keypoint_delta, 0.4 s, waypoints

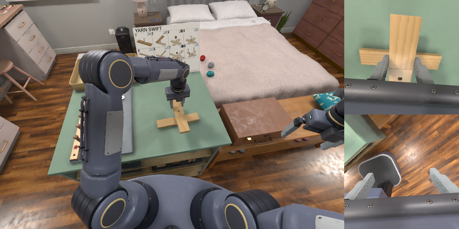R 442 440 207, 0 100 0, 93 0 -37, 110. L 25 589 476, -1 100 0, 97 1 23, 47. Base. Camera 693, 0 82 58, 100 0 0

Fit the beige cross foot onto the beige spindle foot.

R500500500 L500509500490500498509500502 B500500500
